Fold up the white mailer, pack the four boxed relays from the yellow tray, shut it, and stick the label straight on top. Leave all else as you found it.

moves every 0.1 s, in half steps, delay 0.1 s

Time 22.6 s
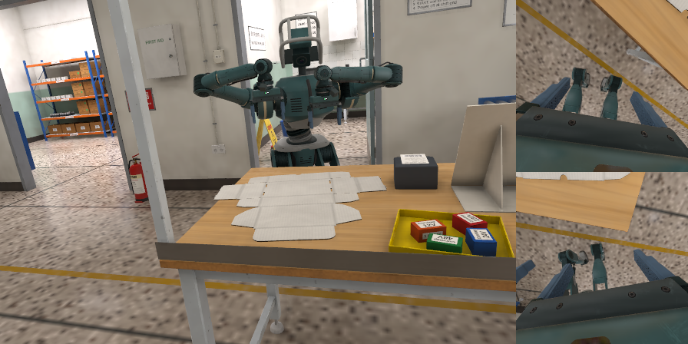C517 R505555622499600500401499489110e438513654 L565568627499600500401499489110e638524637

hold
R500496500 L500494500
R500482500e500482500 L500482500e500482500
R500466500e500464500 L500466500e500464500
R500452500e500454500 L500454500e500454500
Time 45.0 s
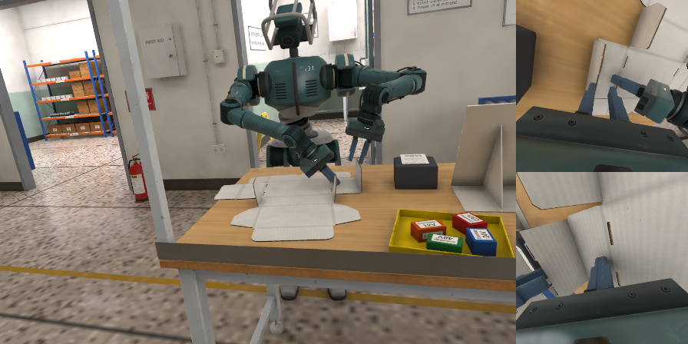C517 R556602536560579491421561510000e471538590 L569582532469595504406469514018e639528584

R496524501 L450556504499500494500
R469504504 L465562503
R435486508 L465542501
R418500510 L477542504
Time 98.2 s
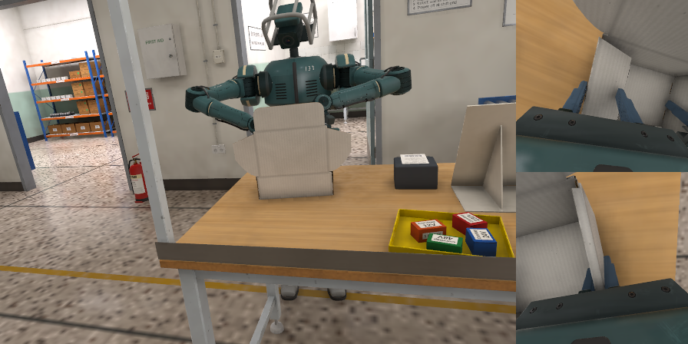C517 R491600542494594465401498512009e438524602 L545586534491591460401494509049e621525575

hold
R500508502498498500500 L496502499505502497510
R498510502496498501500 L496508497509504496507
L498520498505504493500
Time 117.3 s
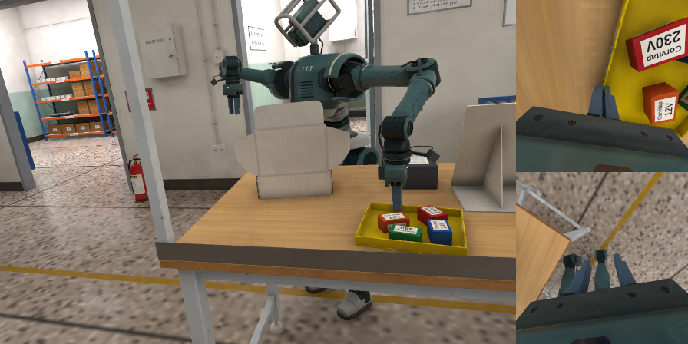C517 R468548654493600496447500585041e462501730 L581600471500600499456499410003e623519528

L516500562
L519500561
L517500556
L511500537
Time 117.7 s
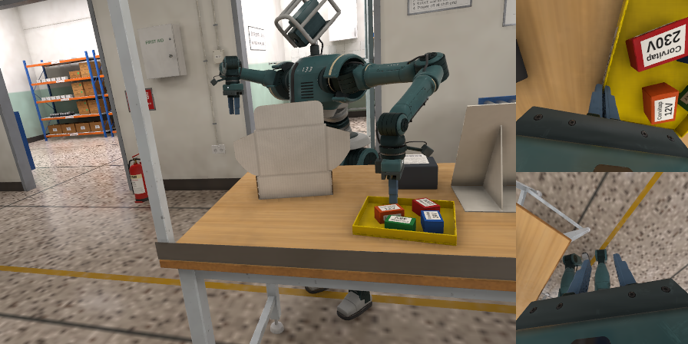C517 R468548654493600496447500585041e462501730 L584600484500600499456499410003e632516534

hold
L500500502
hold
L500500500502500500520
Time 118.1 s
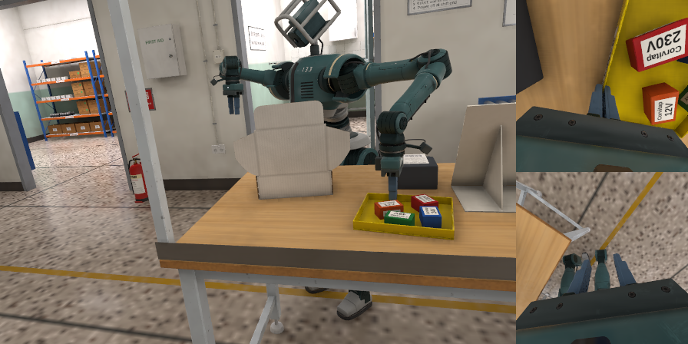C517 R468548654493600496447500585041e462501730 L585600489500600499456499410003e634514536

hold
L500498500
hold
hold
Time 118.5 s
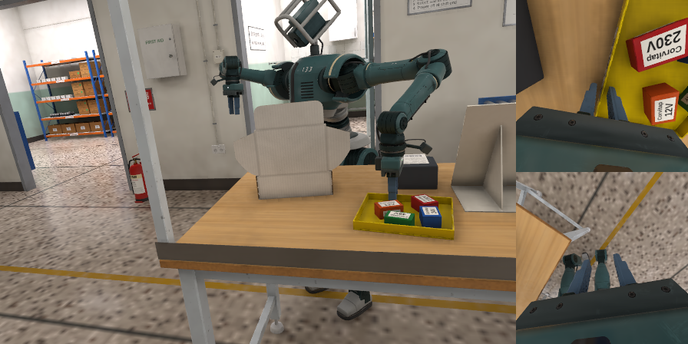C517 R468548654493600496447500585041e462501730 L585600489500600500456500410020e634514536

hold
L500494500
L500458498500502500500
L502424492498508500506e519498516
L503430472494528499500
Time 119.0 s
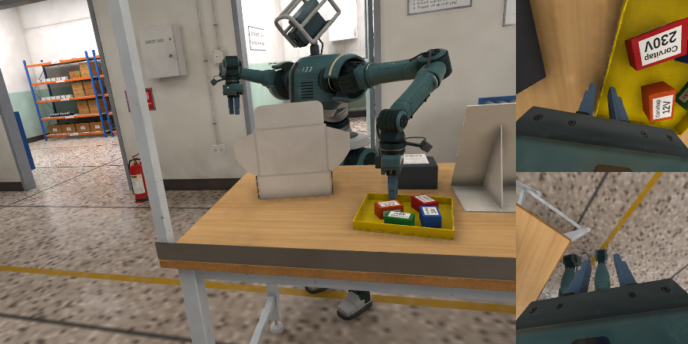C517 R468548654493600496447500585041e462501730 L585596488500600500455500411023e635514537

L505460452493548496508
L509484443491560494500
L510490441489564494505
L510490441487564495500
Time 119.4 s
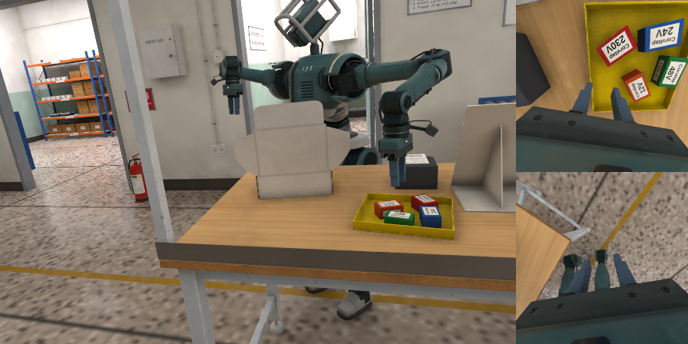C517 R468548654493600496447500585041e462501730 L586586480501600494430497428035e635514537

L508490438489562496506
L508490438489562496500
L510492441489564496506
L510490441487564495500
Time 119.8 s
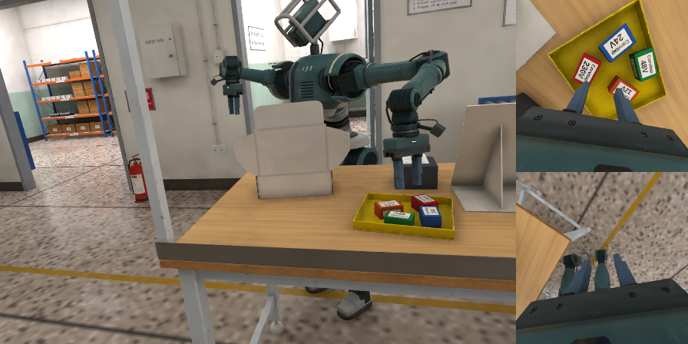C517 R468548654493600496447500585041e462501730 L588584467500599485406495467046e632515534

L508490440487562495506
L510490441489562496500
L508492447489558494500
L507494467493538496500
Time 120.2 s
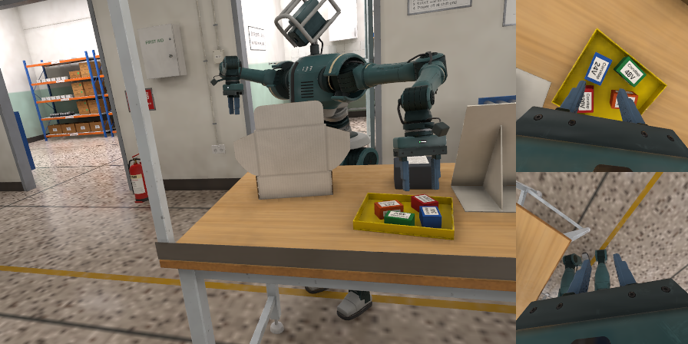C517 R468548654493600496447500585041e462501730 L591582455495597478401498513058e629516532

L500498488
hold
L500500500
L502506500
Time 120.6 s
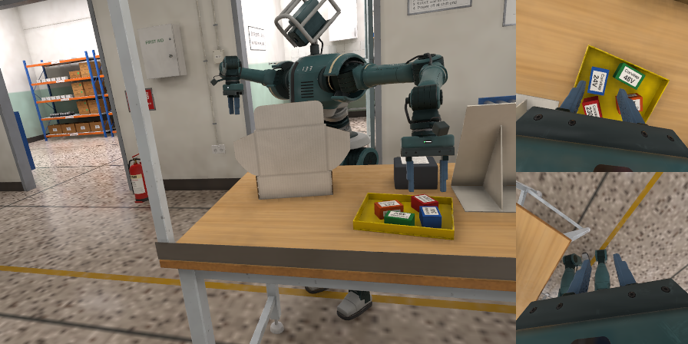C517 R468548654493600496447500585041e462501730 L591581450492597475405500530058e627517531

L504536501500498500500
L508566502500496500500
L506572501
L502558500
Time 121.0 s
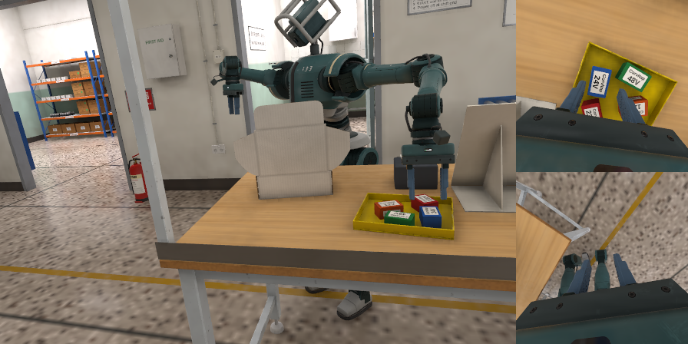C517 R468548654493600496447500585041e462501730 L592588450493597475404500528058e627517530

L500536500
L500518500
L500508500
hold
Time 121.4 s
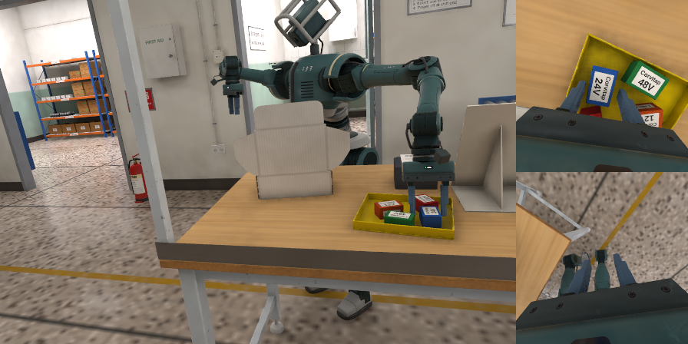C517 R468548654493600496447500585041e462501730 L592597450493597475404500528058e624519529

L500500500
L500498500500500500460
L500500500500500500460
L500500500500500500460
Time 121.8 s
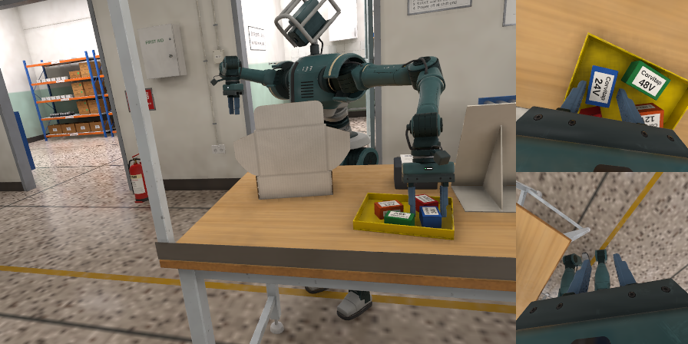C517 R468548654493600496447500585041e462501730 L592597450493597475404500528052e624519529

L500500500500500500460
L500500500500500500490
L500500500500500500490
L500500500500500500490
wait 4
L499454506
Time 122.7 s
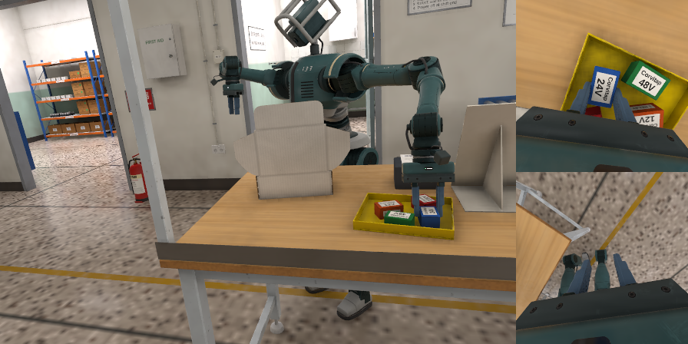C517 R468548654493600496447500585041e462501730 L592597450493597475404500528039e624519529

L495410513500498500500e535490519
L490398539500496500500
L481414566500496500500
L478424579500496500500
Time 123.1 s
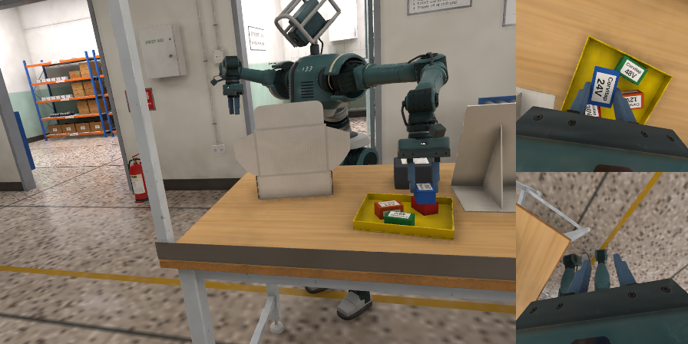C517 R468548654493600496447500585041e462501730 L591581456493597475404500526039e630517533

L477426585500494500500
L477428587502494500500e538492536
L477428587502494500500
L475428585502494500500
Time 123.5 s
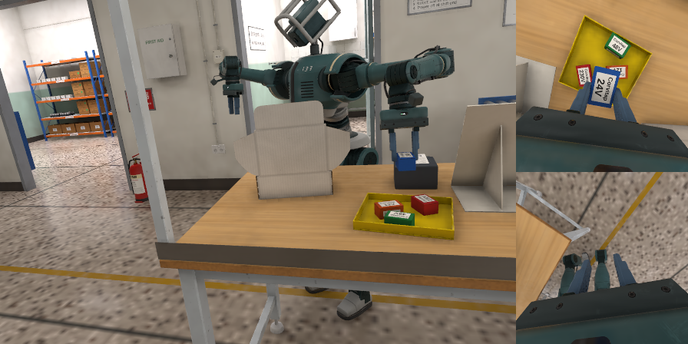C517 R468548654493600496447500585041e462501730 L586565474494596474403500523039e640513541

L475428585
L475428585502496500500
L477428587502494500500
L477428587500494500500e505502505
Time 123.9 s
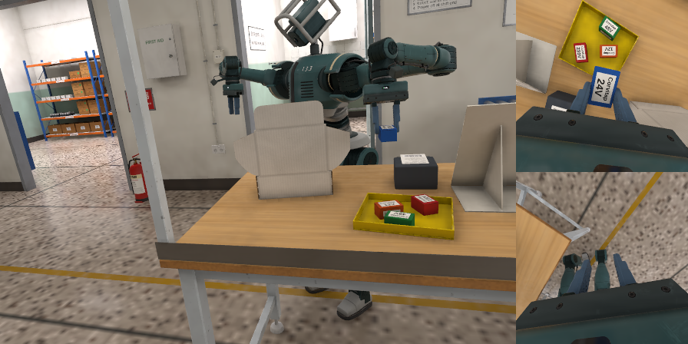C517 R468548654493600496447500585041e462501730 L582552490495596474402500519039e645511547

L477428587500494500500e498492500
L477428585502494500500e494474499
L475432587e490460498
L463440586502496500500e476472479
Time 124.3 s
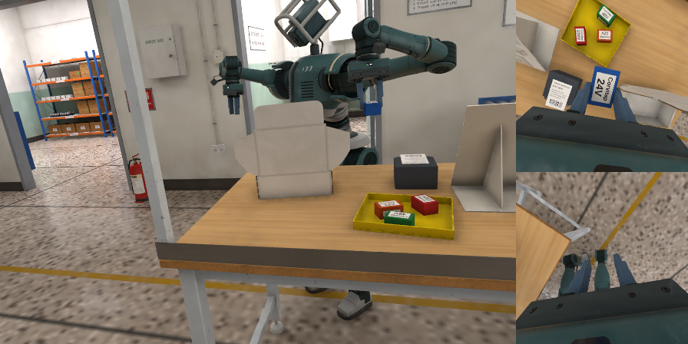C517 R468548654493600496447500585041e462501730 L576534510496596474401500514039e645509547

L449456584502494500500
L430496564
L419530541
L437534522502500500500
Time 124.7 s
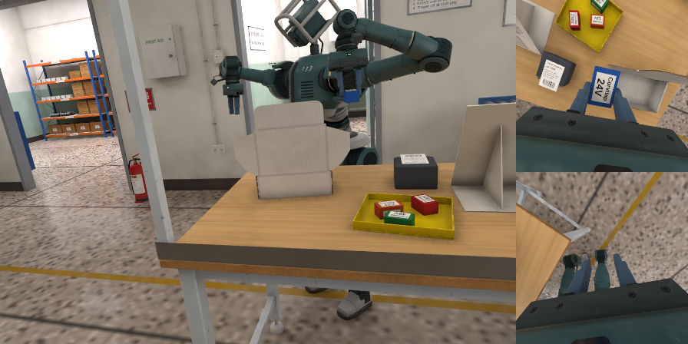C517 R468548654493600496447500585041e462501730 L564529525497596474401500512039e636507539

L463522511
L478514506
L481514502
L481514502
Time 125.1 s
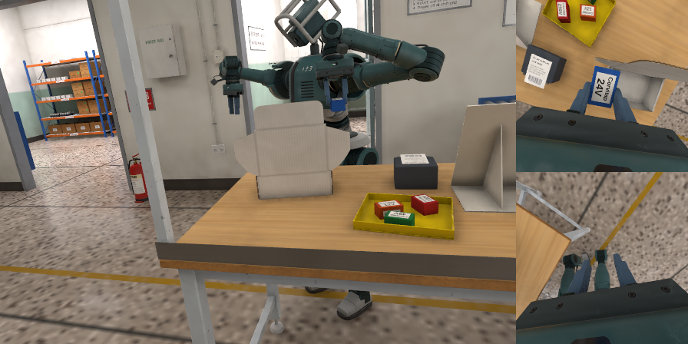C517 R468548654493600496447500585041e462501730 L556534527497597474401500511039e625512530

L481514502
L481514502
L481516502
L481516502
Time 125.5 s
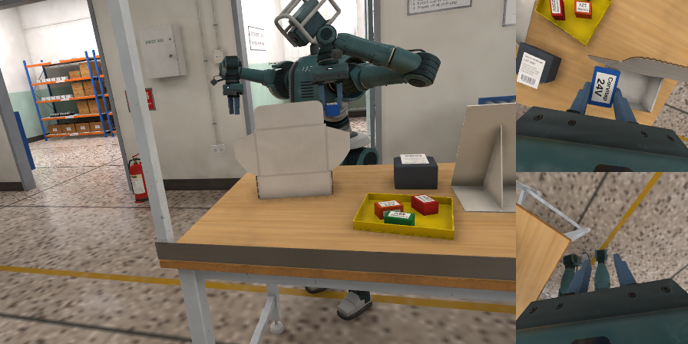C517 R468548654493600496447500585041e462501730 L552537528497597474401500512039e621515527

Re502500500 L466526506e466512485
Re500500500 L437546508e441516476
L412564511e418524470
L406572512
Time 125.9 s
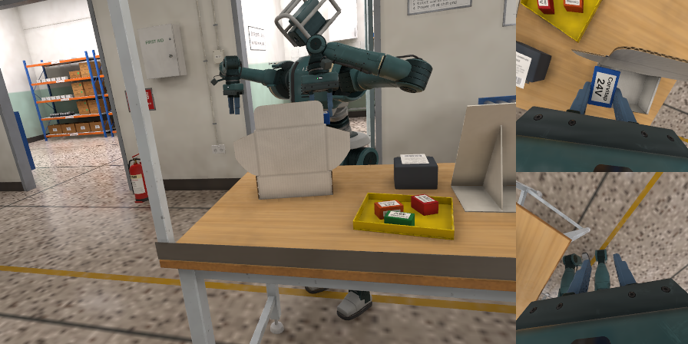C517 R468548654493600496447500585041e462501730 L542545529497597475401500511039e613519523

L412570511
L412570511
L410572513e418532494
L410572513e421524499
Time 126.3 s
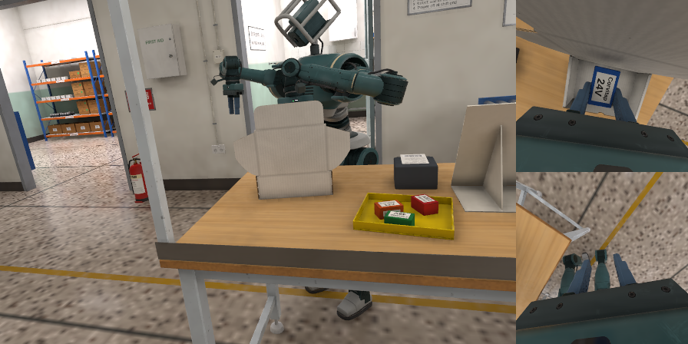C517 R468548654493600496447500585041e462501730 L523560531498597475401501511039e594526519

L423576509
L442590507
L465604503
L485612501
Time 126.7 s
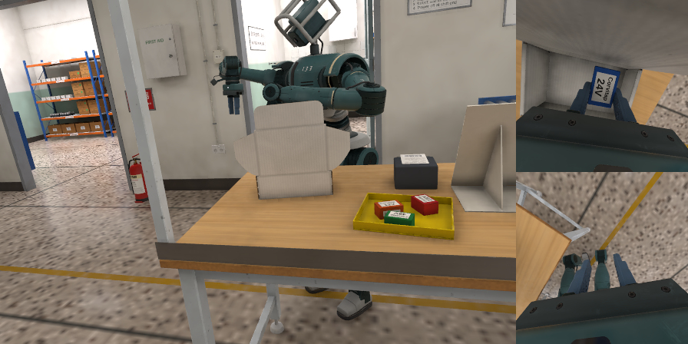C517 R468548654493600496447500585041e462501730 L508577533498597474401501511039e579532519

L499596496
L501566486
L501538484
L500522490
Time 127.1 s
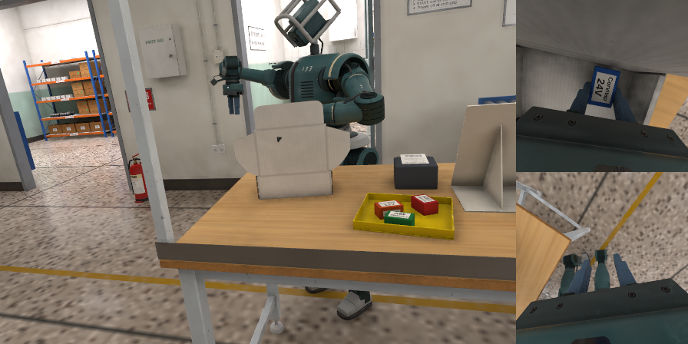C517 R468548654493600496447500585041e462501730 L507594531497597474401500511039e579539521

L501512496
hold
hold
hold
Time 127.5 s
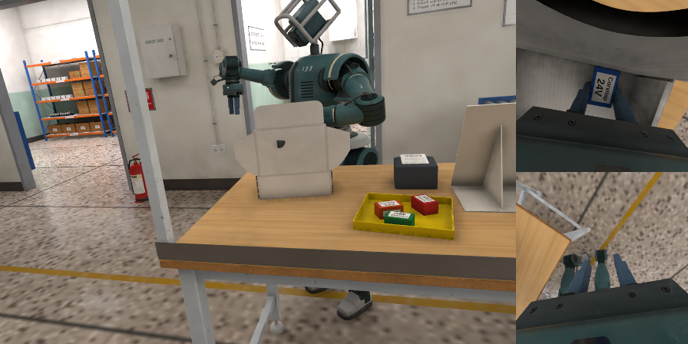C517 R468548654493600496447500585041e462501730 L507597530497597475401500511039e580540521

hold
hold
L502500502
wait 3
L500498500500500500512
L500490500
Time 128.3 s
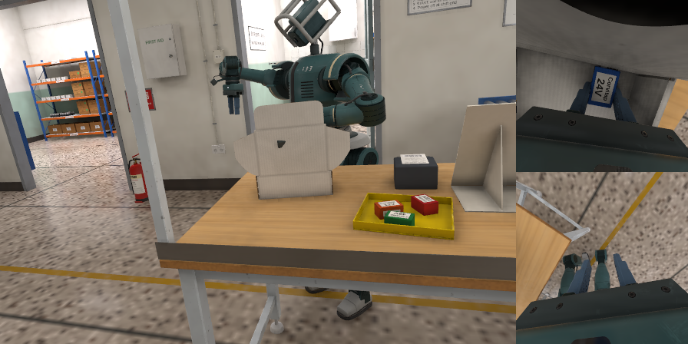C517 R468548654493600496447500585041e462501730 L507597530497597475401500511039e580540521

L499452504
L502414509
L508394510
L521398506
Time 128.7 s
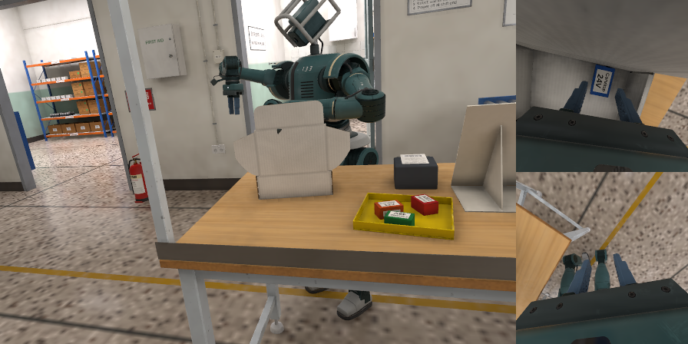C517 R468548654493600496447500585041e462501730 L508584531497597475401500511051e580537520

L551414500
L579432493500500500503
L592442488
L594446488500500498504
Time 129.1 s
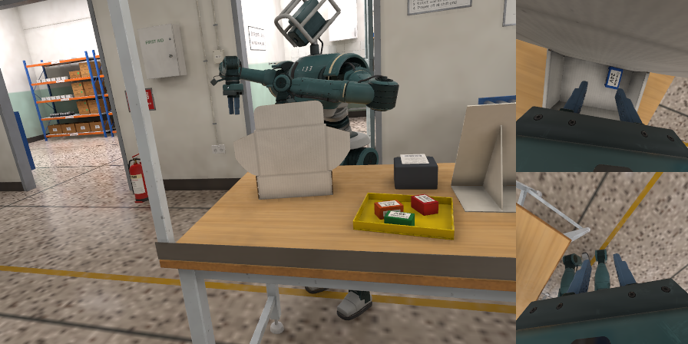C517 R468548654493600496447500585041e462501730 L520567531496597474401499512054e588529519

L594446488
L596446488
L596446486
L594446486
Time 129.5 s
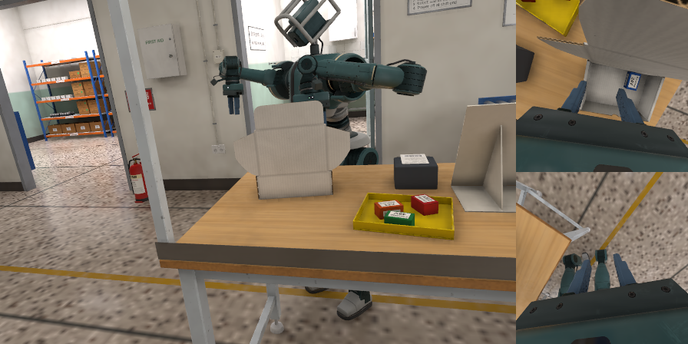C517 R468548654493600496447500585041e462501730 L538556529497597474401500512055e609521522

L595448484
L594452478500500498503
L590462459e589484566
L581480441500498500500e571496563
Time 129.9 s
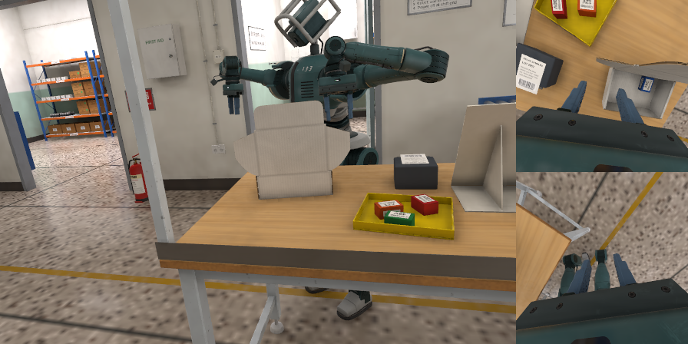C517 R468548654493600496447500585041e462501730 L560544525497597474401500512055e631514533

L568508426500496500500e555498554
L557534417500494500500
L549552418500492498500
L546562419500490498500
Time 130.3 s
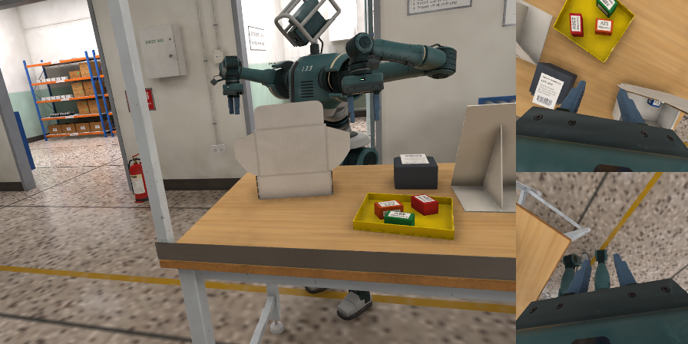C517 R468548654493600495447500585041e462501730 L574547509497597475400500509058e644513545

L544566421498488500500
L544566423498488500500
L544566423498490500500e495502495
L544566423498490500500e490508488
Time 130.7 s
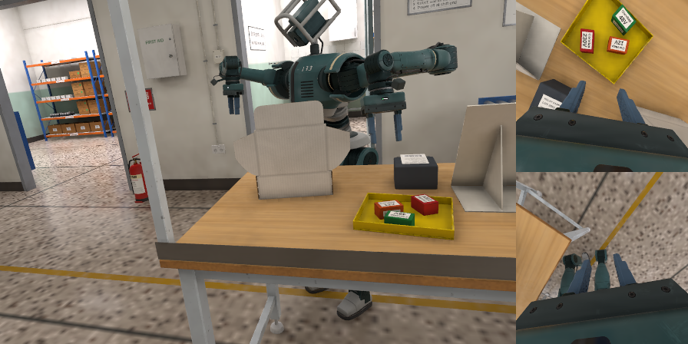C517 R468548654493600496447500585041e462501730 L584561492500597475400500501058e646511549

L542566421498490500500e487506483
L542566423500490500500e480506476
L542566423500490500500e475510471
L539562426498490500500
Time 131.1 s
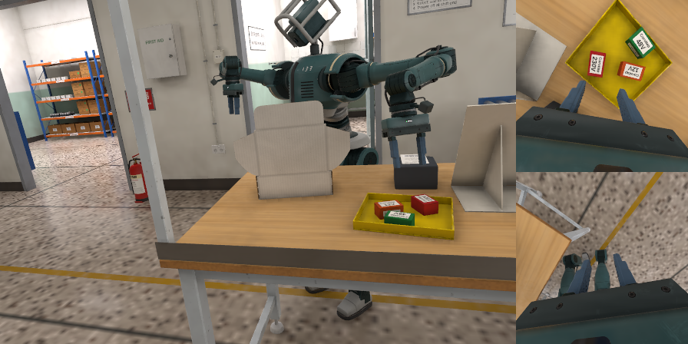C517 R468548654493600495447500585041e462501730 L594575476502597475400500494058e644512545

L523540454
L507516483
hold
hold
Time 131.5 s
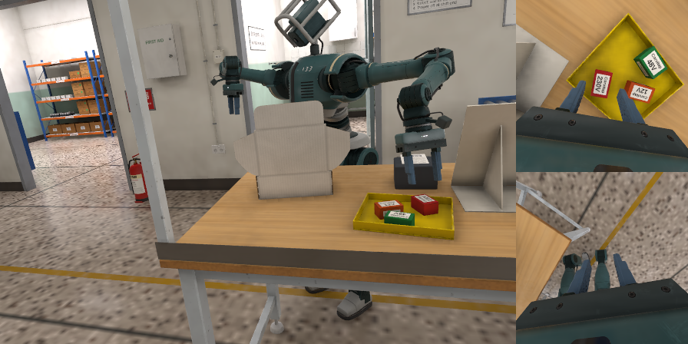C517 R468548654493600496447500585041e462501730 L598582468503597474400500490058e640514541

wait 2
L498500500
L496500499
L498500500500498500500
hold
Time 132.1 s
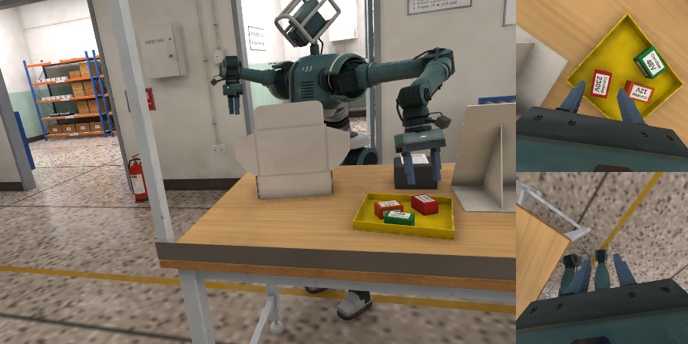C517 R468548654493600496447500585041e462501730 L598582468503597474400500490058e640514541

hold
L472506478489522504506
L444512454476542508512
L432516444470550506500
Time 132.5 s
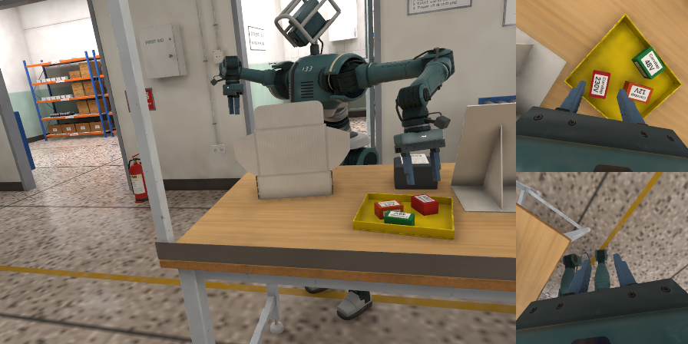C517 R468548654493600496447500585041e462501730 L596582466500596471400499495060e639514541

L434514444470550506508
L433514446470550508500
L435514446470550508503
L446522455474542507500
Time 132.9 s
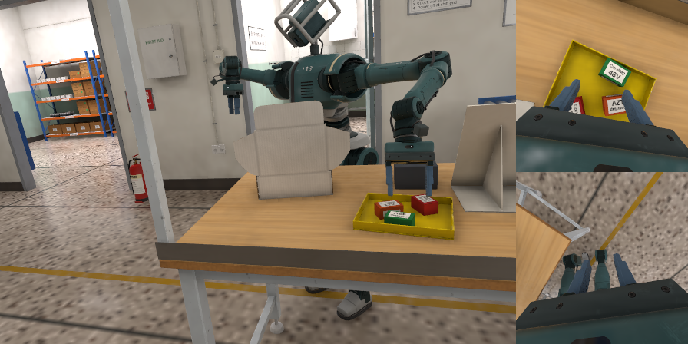C517 R468548654493600496447500585041e462501730 L581585454482587454405497532077e635516536

L458532463480532506500
L478546479489520504500
L493550493
L500538500498500500500
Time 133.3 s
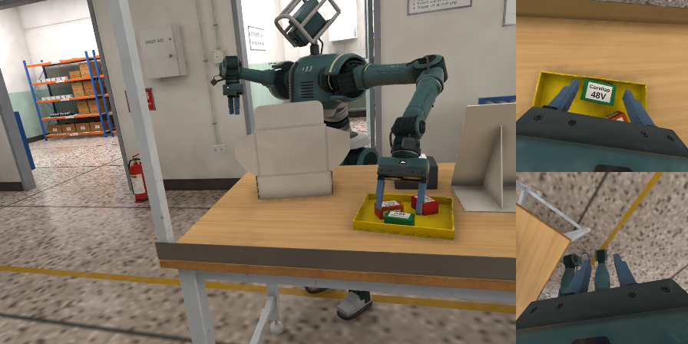C517 R468548654493600496447500585041e462501730 L572592447467579449416500554080e629518532

L502520502498498500460
L502508500500500500460
L500502500500500500460
L498500500500500500460
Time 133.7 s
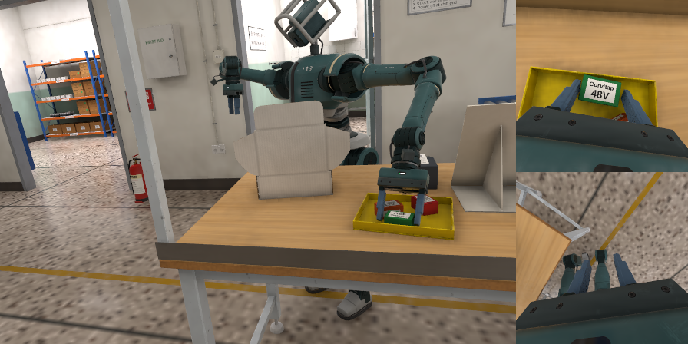C517 R468548654493600496447500585041e462501730 L573597447467579448416500554070e627519530

L500500500500500500460
L500500500500500500490
L500500500500500500490
L500500500500500500490
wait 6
L502500500
hold
hold
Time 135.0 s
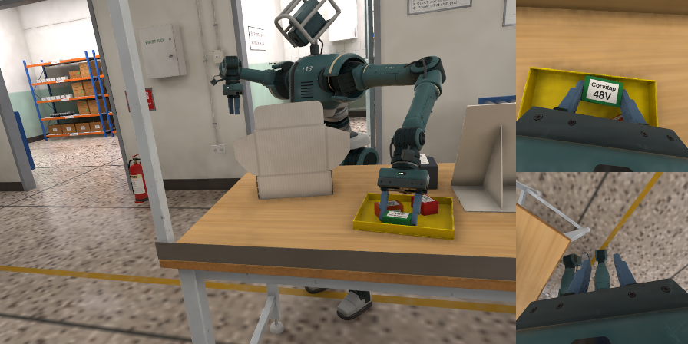C517 R468548654493600496447500585041e462501730 L573597447467579448416500554062e627519530

hold
L503456505502498500500
L505416515504496499500e540492526
L515412546513492494500e548488536
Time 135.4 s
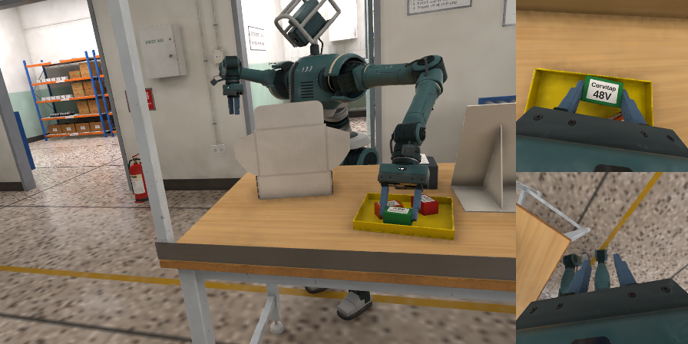C517 R468548653493600496447500585041e462501730 L573592447468579448415500553062e629518531

L524436576520486490500e546486538
L531454592525482487500e542486537
L532460596527482485500
L532462598529482487500
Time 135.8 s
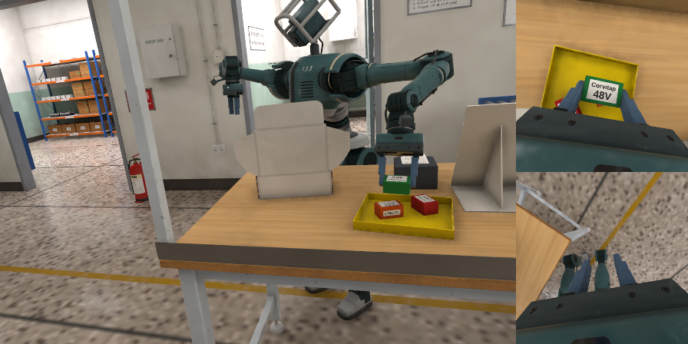C517 R468548654493600496447500585041e462501730 L578579463479588458410499544062e639516540

L529466602529482487500
L524470605529480487500
L518476607529480489500e521492527
L511486608526482493500
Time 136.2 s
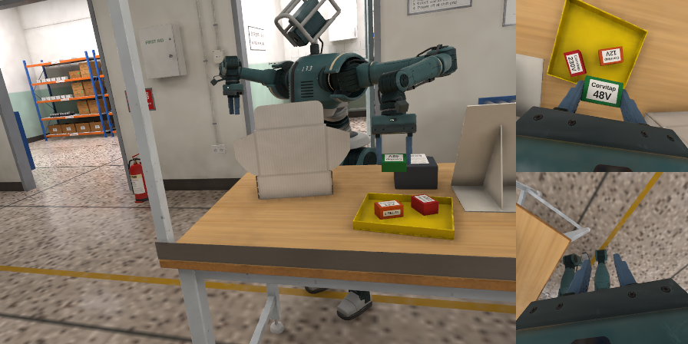C517 R468548654493600496447500585041e462501730 L584571485492596475405500531062e645512547

L505492609524482494500
L500496612524482494500
L494496611524482494500
L475498605521486496500e502500502
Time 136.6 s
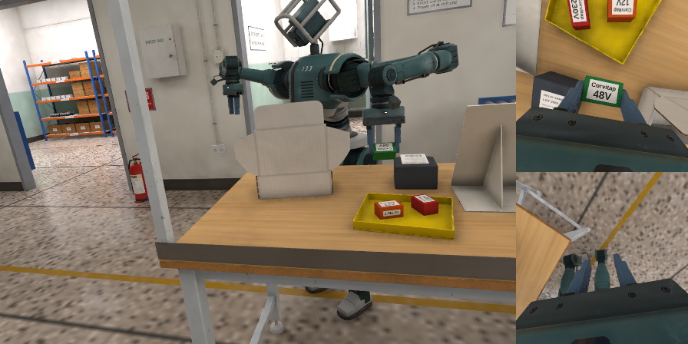C517 R468548654493600496447500585041e462501730 L585570508498599490402500518062e649510552

L453498595519488498500e486508479
L427500579513494498500e467512453
L410500564506498499500
L401504550496500499500
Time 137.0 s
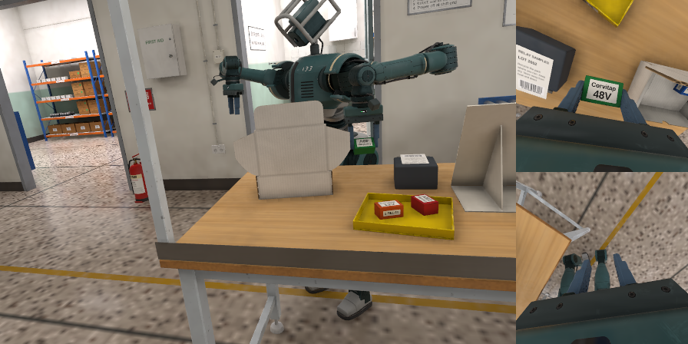C517 R468548654493600496447500585041e462501730 L573569526500600501401500512062e646511549

L397504535485500501500
L395508516467500504500
L394512501452500507500
L392514489441502511500
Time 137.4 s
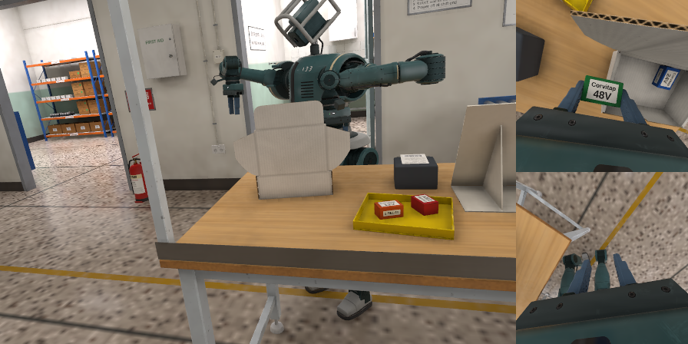C517 R468548654493600496447500585041e462501730 L551571532500599484401502511062e628516531

L395516483437502510500
L409534484443500509500e368556466
L429558486456500508500
L463584491473500505500
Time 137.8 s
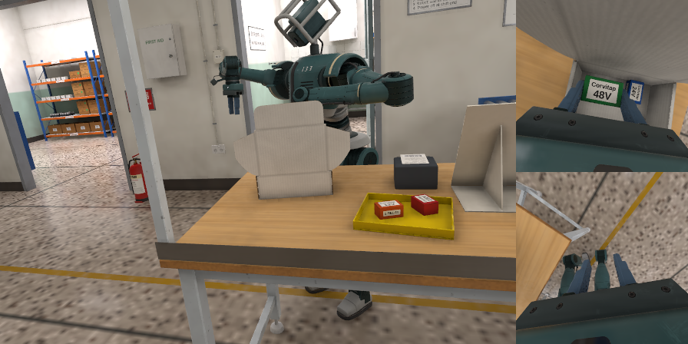C517 R468548654493600496447500585041e462501730 L530577529494583445401500511062e600527520

L491598494
L502578492
L502548490
L501528494
